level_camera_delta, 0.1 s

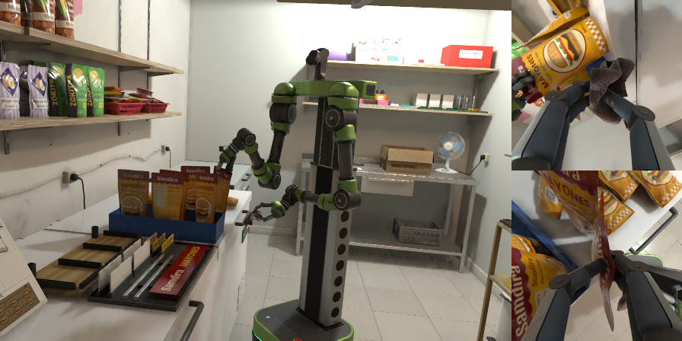R -152 378 1999, -29 91 31, 73 0 68, 0, tips 0 4 141, 12 13 151, -12 12 150. L 36 561 1995, -95 14 -26, 25 86 -45, 0, tips 0 11 145, 12 -7 147, -12 -5 147. Base. Camera 1477, 1 17 99, 100 -6 0

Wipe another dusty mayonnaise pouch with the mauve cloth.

R500499499501500500500t500512494i500473486m500475488 L500500500500500500499t500478489i500520490m500518491 B500500500
